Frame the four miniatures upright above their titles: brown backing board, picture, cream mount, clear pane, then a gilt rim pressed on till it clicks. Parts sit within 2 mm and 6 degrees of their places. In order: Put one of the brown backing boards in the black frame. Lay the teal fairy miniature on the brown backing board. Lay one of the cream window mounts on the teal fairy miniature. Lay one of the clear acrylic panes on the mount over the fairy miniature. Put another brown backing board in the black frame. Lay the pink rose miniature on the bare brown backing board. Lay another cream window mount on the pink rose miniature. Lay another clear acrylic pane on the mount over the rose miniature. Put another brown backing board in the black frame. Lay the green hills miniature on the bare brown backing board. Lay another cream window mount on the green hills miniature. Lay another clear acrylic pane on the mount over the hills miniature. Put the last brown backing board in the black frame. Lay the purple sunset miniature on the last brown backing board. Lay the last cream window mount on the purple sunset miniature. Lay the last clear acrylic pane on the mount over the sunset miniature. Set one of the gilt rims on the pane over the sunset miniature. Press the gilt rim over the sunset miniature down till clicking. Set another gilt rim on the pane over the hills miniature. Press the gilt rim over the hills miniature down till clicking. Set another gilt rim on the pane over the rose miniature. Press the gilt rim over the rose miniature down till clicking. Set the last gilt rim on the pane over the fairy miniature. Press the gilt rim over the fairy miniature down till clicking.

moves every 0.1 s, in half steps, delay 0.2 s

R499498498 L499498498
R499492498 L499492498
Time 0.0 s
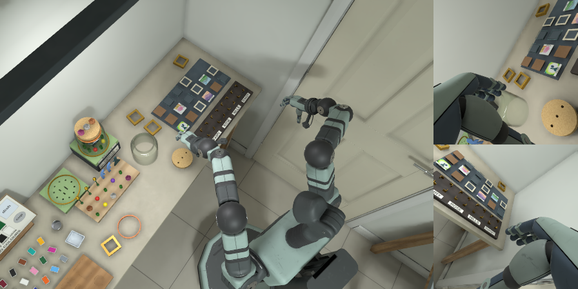C566 R622812424500600500437500577080t513490603i518589604m503590605r489590602e615746350 L519823386501600499563499422080t513510603i518411604m503411605r489410602e545749300

R501480496e499482502 L501480496e499484502
R501466496e499466502 L501466496e499466502
R501462496e497460503 L501462496e497462505
R501472496e497472505 L499472496e497474505
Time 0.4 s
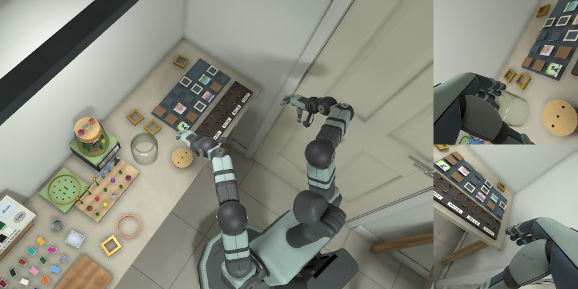C566 R622808424500600500437500577080t513490603i518589604m503590605r489590602e616742350 L519819386501600499563499423080t513510603i518411604m503411605r489410602e545745300

R499486498
hold
hold
hold
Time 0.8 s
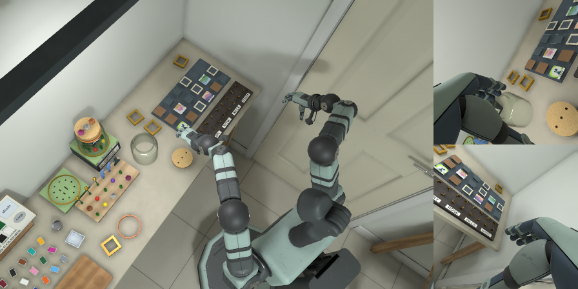C566 R622805424500600500437500577080t513490603i518589604m503590605r489590602e615738351 L519816386501600499563499423080t513510603i518411604m503411605r489410602e545741300

hold
B501500501
L501498498 B504497508
B511491520
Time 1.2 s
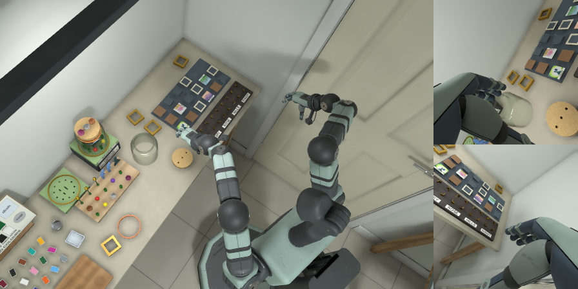C566 R622805424500600500437500577080t513490603i518589604m503590605r489590602e615738351 L519816386501600499563499423080t513510603i518411604m503411605r489410602e545741300

B519485535
B526480547
B532476558
B537473566
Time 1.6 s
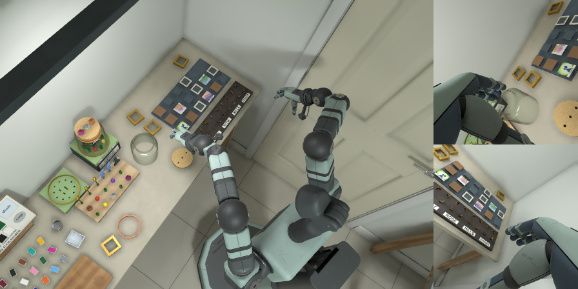C566 R608805432500600500430499571080t513490603i518589604m503590605r489590602e609738360 L509816385501600499570499429080t513510603i518411604m503411605r489410602e543742303

B540471572
B542470575
B543469576
B541470574
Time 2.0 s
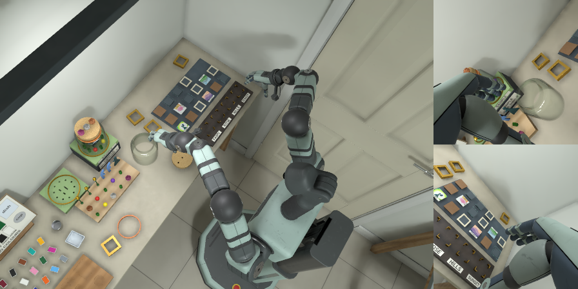C566 R575805449500600500417500555080t513490603i518589604m503590605r489590602e591738377 L489816382501600499583499445080t513510603i518411604m503411605r489410602e539741308

B538473569
B534476561
B528479551
B521484539
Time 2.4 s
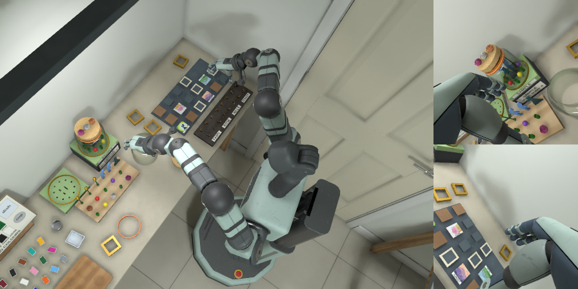C566 R540805458500600500407500537080t513490603i518589604m503590605r489590602e570738390 L469816375501600499593499463080t513510603i518411604m503411605r489410602e534741312

B514489526
B506495512
hold
hold
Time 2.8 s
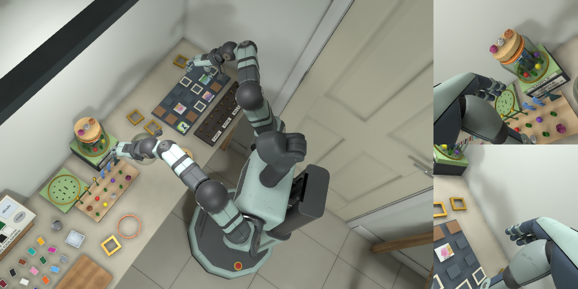C566 R525805459500600500404500529080t513490603i518589604m503590605r489590602e561738394 L461816370501600500596499471080t513510603i518411604m503411605r489410602e531741313

hold
hold
hold
hold
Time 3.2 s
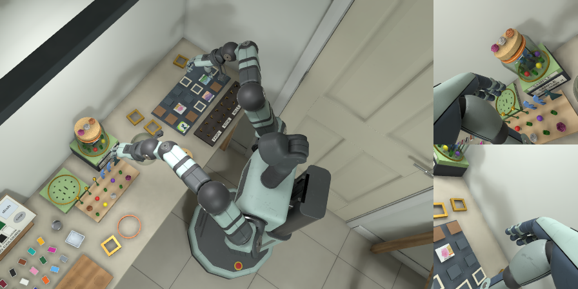C566 R526805458499600500404499529080t513490603i518589604m503590605r489590602e561738394 L462816370501600500596499471080t513510603i518411604m503411605r489410602e531741313

hold
hold
R503498497
R500506500499498498500
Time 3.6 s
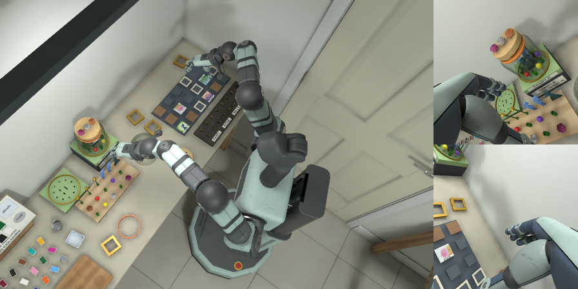C566 R526805459500600500404500529080t513490603i518589604m503590605r489590602e561738394 L462816370501600499596499471080t513510603i518411604m503411605r489410602e531741313

R497520503500494494500e496502516 L499500498
R495538504501488489500e495504524
R495554506500482485500e494506535
R495568506499476482500e493508548
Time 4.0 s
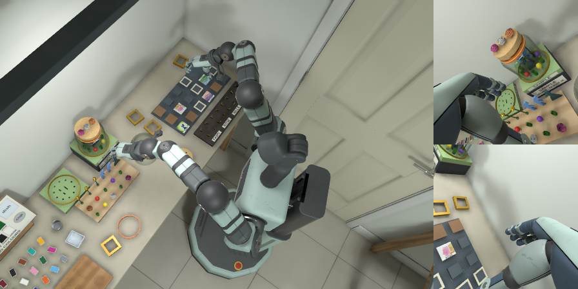C566 R525809459504600500403504525080t513490603i518589604m503590605r489590602e561738397 L462816370501600500596499471080t513510603i518411604m503411605r489410602e531741313

R490578503498470480500e493512556
R487588498498464480500e494516564
R483592490496460480500e495520570
R480594481495456483500e497524574
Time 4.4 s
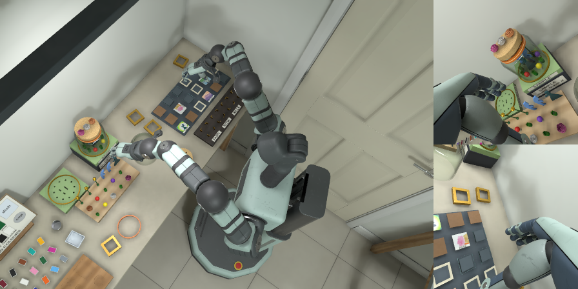C566 R523826461518598501402518503080t513490603i518589604m503590605r489590602e560741409 L462816370501600500596499471080t513510603i518411604m503411605r489410602e531741313

R476590474494452487500e499530575
R471582467494450493500e502534579
R468572461493452498500e506538577
R465558458492452502500e509542574
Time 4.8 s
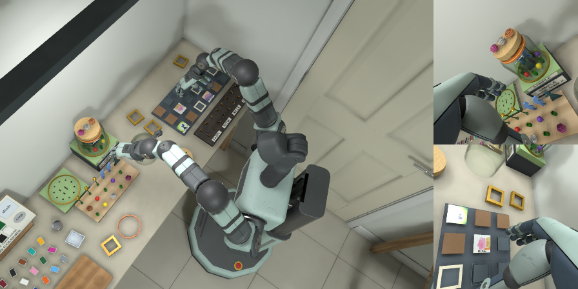C566 R518846456527596505409527469080t513490603i518589604m503590605r489590602e560747425 L462816370501600500596499471080t513510603i518411604m503411605r489410602e531741313

R465544458490454507500e514546571
R463528461491458511500e518548568
R465516465491462513500e520546561
R466504468490466515500e520546555
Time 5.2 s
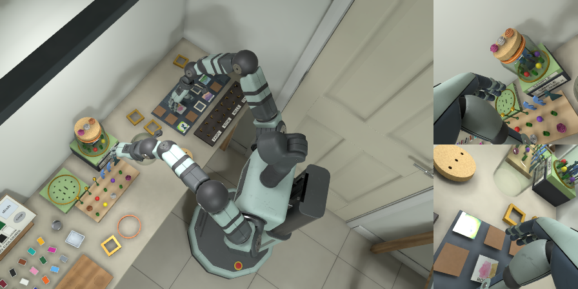C566 R510856448522597506424521439080t513490603i518589604m503590605r489590602e563756440 L462816370501600500596499471080t513510603i518411604m503411605r489410602e531741313

R468494476490472517500e520544548
R474488483492478517500e521540542
R480484489494482514500e518534534
R484482494494486514500e516528527
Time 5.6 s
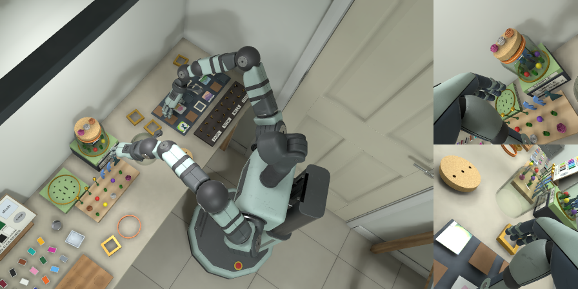C566 R502856443509600503437508423080t513490603i518589604m503590605r489590602e568764450 L462816370501600500596499471080t513510603i518411604m503411605r489410602e531741313

R489484497495490512500e512524521
R493488498498494507500e508518514
R497492497499496504500
hold
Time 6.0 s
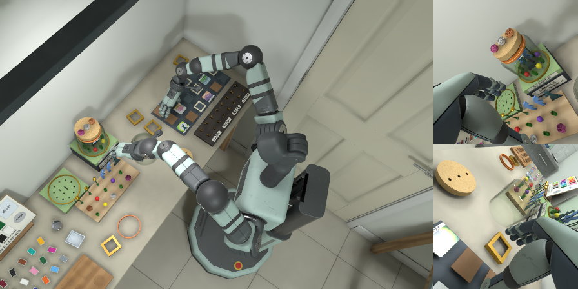C566 R499853443501600500443501418080t513490603i518589604m503590605r489590602e572769455 L462816370501600500596499471080t513510603i518411604m503411605r489410602e531741313

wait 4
R503498497
R503496495
R503496495
hold
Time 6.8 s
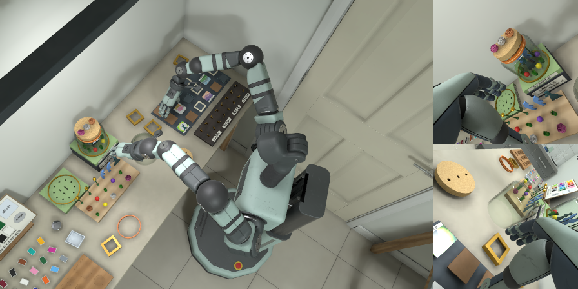C566 R499853443500600500444500417080t513490603i518589604m503590605r489590602e572769455 L462816370501600500596499471080t513510603i518411604m503411605r489410602e531741313

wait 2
Ri499500500m500494500r500499500
Ri497500500m500472495r500483501
Ri496500500m501453477r501456489
Ri496500500m502457464r502447464
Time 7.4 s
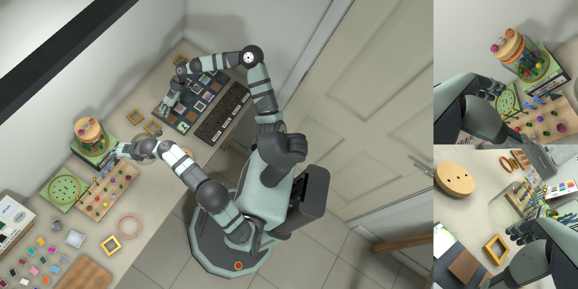C566 R499853442500600500443500418080t513490603i517589604m503585605r489589602e572769455 L462816370501600500596499471080t513510603i518411604m503411605r489410602e531741313

Rm502477467r502465456
Rm501493481r501488466
Rm500498493r500501487
Rm500499495r500500495
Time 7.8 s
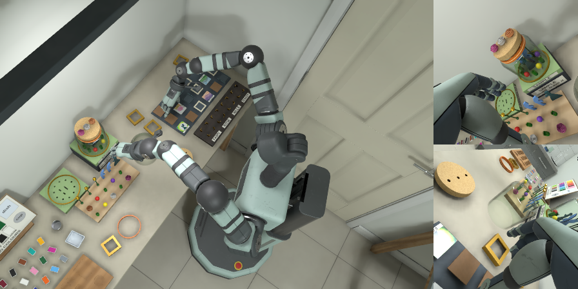C566 R499853442500600500443500418060t513490603i513588604m505538569r491534565e572769455 L462816370501600500596499471080t513510603i518411604m503411605r489410602e531741313

R501500498t500501501i500498501
R501506498t500505501i500495501
R501516498t500508501i500492498
R503532497t500510497i500490493
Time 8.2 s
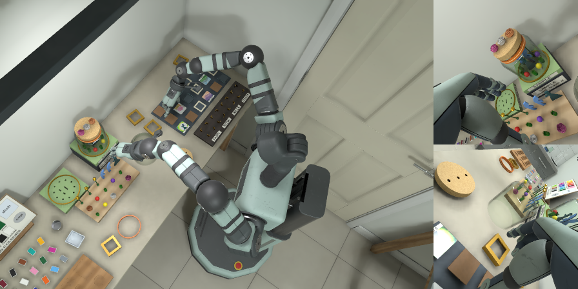C566 R499853442500600500443500418059t513490603i513586605m505536563r491534556e572769455 L462816370501600500596499471080t513510603i518411604m503411605r489410602e531741313

R502542499t500510493
R502538499t500507494i500497494
R501524498i500498495
R501510498
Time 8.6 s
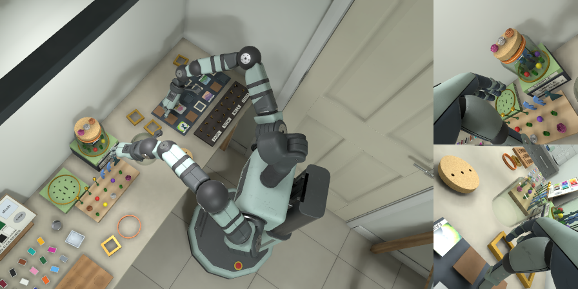C566 R499860443500600500443500418037t515505603i513575599m505536562r491534556e570773456 L462816370501600500596499471080t513510603i518411604m503411605r489410602e531741313

Rt499495490
Rt499496492
Rt500500496i500499500
R501500498t500501497i499500500
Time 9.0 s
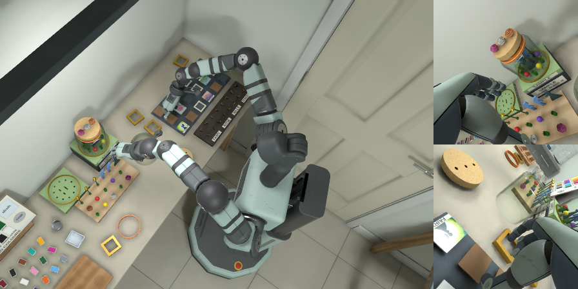C566 R499863443500600500443500418037t513505598i513573595m505536562r491534556e569774456 L462816370501600500596499471080t513510603i518411604m503411605r489410602e531741313

R501508496
R501518496
R503532495
R503544495i501500500
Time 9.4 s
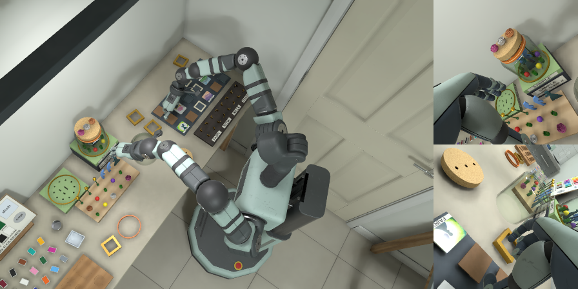C566 R499864442500600500443500418036t513506594i512573595m505536562r491534556e568775456 L462816370501600500596499471080t513510603i518411604m503411605r489410602e531741313

R501548496
R500546494
R501536496
R501526498
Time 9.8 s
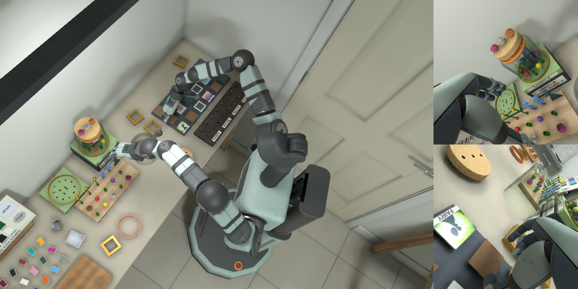C566 R499874442500600500444500417036t513506594i513573595m505536562r491534556e565780457 L462816370501600500596499471080t513510603i518411604m503411605r489410602e531741313

R503512497
hold
hold
hold
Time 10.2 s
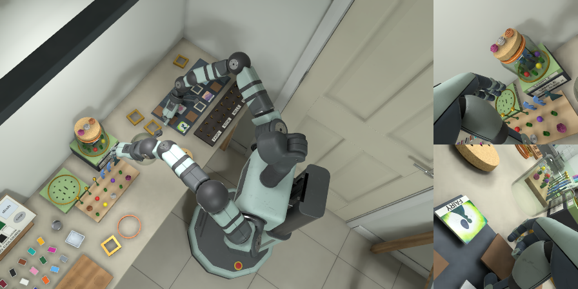C566 R499879442500600500444500417036t513506594i513573595m505536562r491534556e563783457 L462816370501600499596499471080t513510603i518411604m503411605r489410602e531741313

Rt500503497i500496497
Rt500505497i500495497
Rt500504497i500495497
Rt500504498i500496499
Rt500503499i500496500
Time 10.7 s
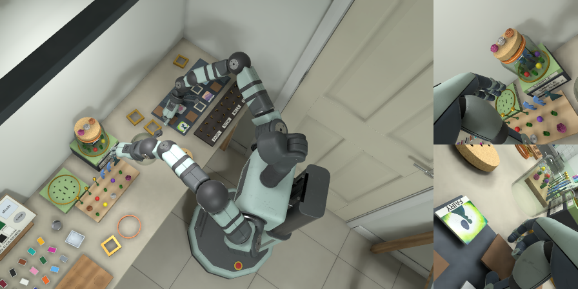C566 R499878442500600500444500417030t513510592i513568592m505536562r491534556e563783457 L462816370501600500596499471080t513510603i518411604m503411605r489410602e531741313

Rt501505500i501495500
Ri501495500
Rt500502500i500498500r500500499
Rt500504499i501496499m500500498r500500497
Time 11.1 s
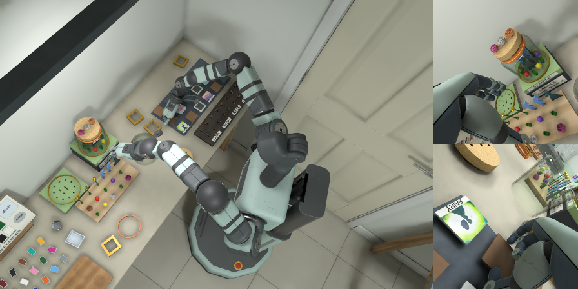C566 R499878442500600500443500417026t513512591i513565592m505536562r491534556e563782457 L462816370501600500596499471080t513510603i518411604m503411605r489410602e531741313

Rm500500497
Rt500505499i501495499
Rm500500497r500500498
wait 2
R501486498m500500497r500500498
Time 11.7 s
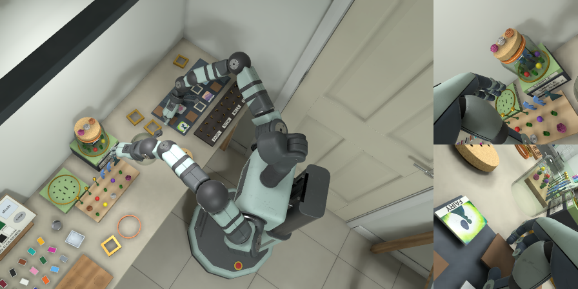C566 R499878442500600500443500418026t513512591i514565592m505536558r491534552e563782457 L462816370501600500596499471080t513510603i518411604m503411605r489410602e531741313

R505472496
R531458491
R560458485i500495498m500501498r500501498e560466514
R587470477
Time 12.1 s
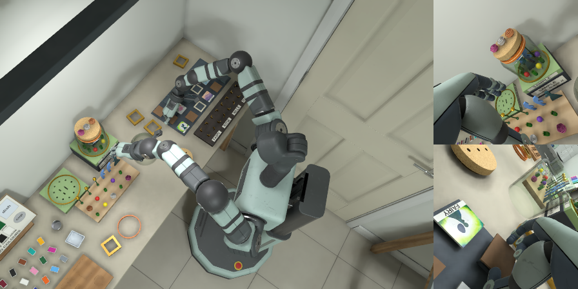C566 R501874441500600500443500418026t513512591i514565592m505536555r491534550e567779457 L461816370501600499596499471080t513510603i518411604m503411605r489410602e531741313

R604488472
R612496469
R609498468500502500500
R603500468
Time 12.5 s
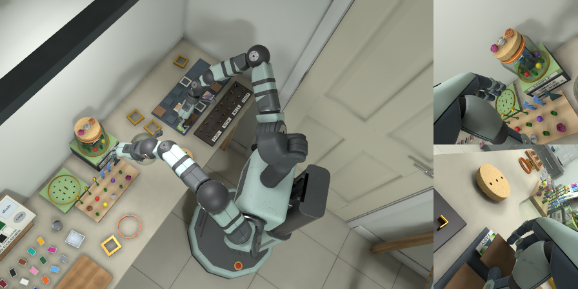C566 R522870436500600500443500418026t513512591i513565592m505537554r491535548e585773461 L462816370501600500596499471080t513510603i518411604m503411605r489410602e531741313

R592502471
R563508481e527486494
R535514490e496490495
R513512496
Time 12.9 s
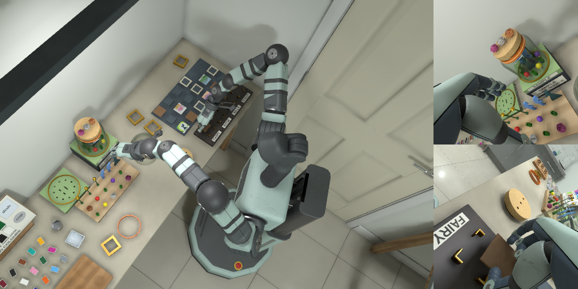C566 R540871430499600500442499418026t513512591i513565592m505537554r491535548e599771461 L462816370501600500596499471080t513510603i518411604m503411605r489410602e531741313

hold
hold
hold
R503502497499498498500
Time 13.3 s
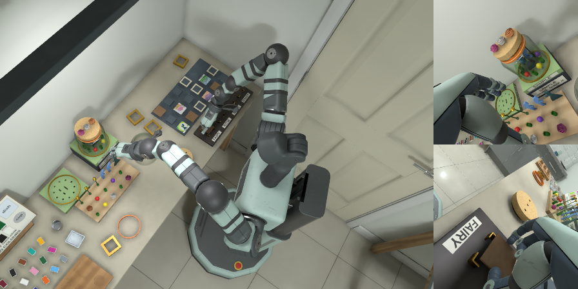C566 R542873430500600500442500418026t513512591i513565592m505537554r491535548e598770460 L461816370501600499596499471080t513510603i518411604m503411605r489410602e531741313

R503506495e481498499
R501508498500498500500e477496498
R501510498e481498499
R501510498
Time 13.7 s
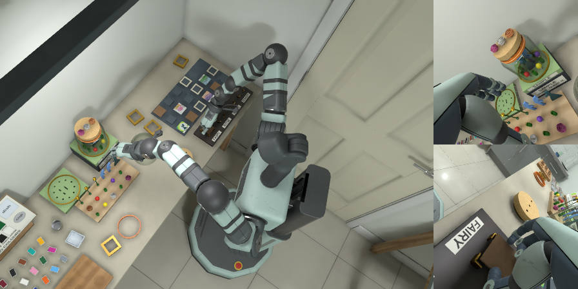C566 R542874430500600500443500418026t513512591i513565592m505537554r491535548e595770460 L462816370501600500596499471080t513510603i518411604m503411605r489410602e531741313

R501508498
R502508499
R501508498
R501506498
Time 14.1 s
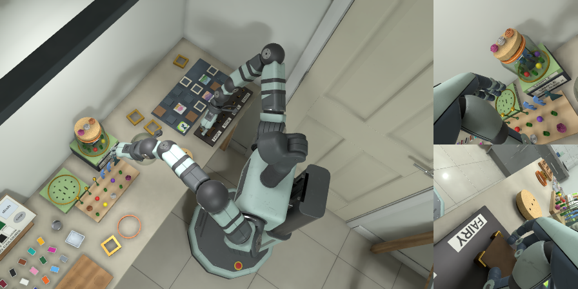C566 R542876430500600500444500417026t513512591i513565592m505537554r491535548e593771461 L462816370501600500596499471080t513510603i518411604m503411605r489410602e531741313

hold
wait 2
R501496498t500502499i500497499
Rt499500500i500499500
R501494498t500499500i500501500
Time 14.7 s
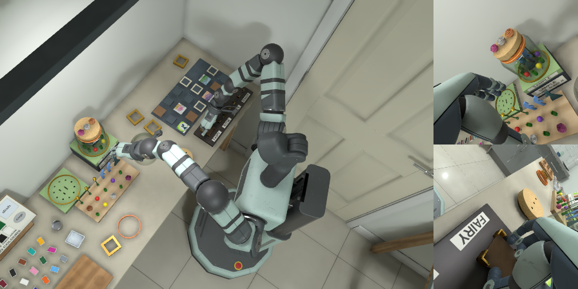C566 R542877430500600500444500417026t513512591i513565592m505537554r491535548e593772461 L462816370501600500596499471080t513510603i518411604m503411605r489410602e531741313

Rt499499500
R503494497t500498500i500502500
R503492497t500496501i500505501m500499504r500499503
R502484499t500495503i499506503m500500505r500499505
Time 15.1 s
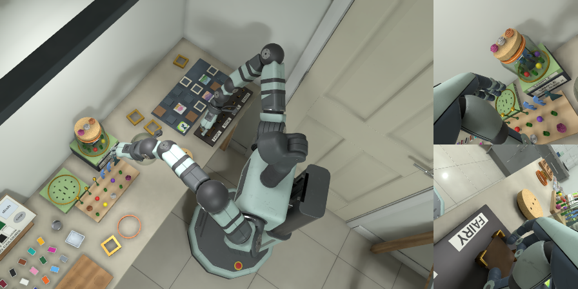C566 R542877430500600500444500417027t513512591i513566592m505537554r491535548e593771461 L462816370501600500596499471080t513510603i518411604m503411605r489410602e531741313

R496476499m500500505
R469472501m500500505r500500504
R440474501
R416484504
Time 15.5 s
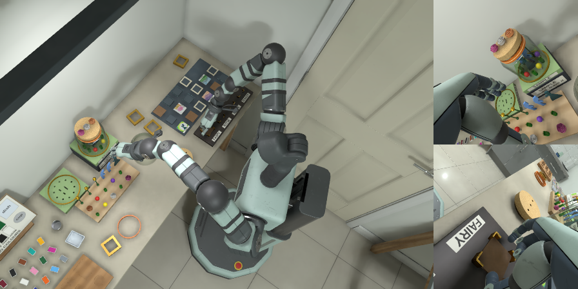C566 R541873430500600500444500417035t513507594i512572594m505537559r491534553e593768459 L462816370501600500596499471080t513510603i518411604m503411605r489410602e531741313

R402494506r500500501
R406500505
R418504503
R448510501
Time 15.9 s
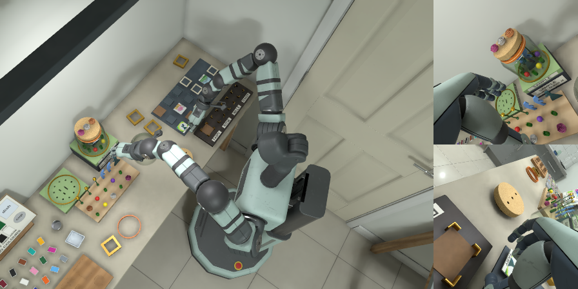C566 R523870431501600500444500417035t513506594i512572595m505537562r491534555e579770458 L461816370501600500596499471080t513510603i518411604m503411605r489410602e531741313

R477514498
R495510497
hold
hold
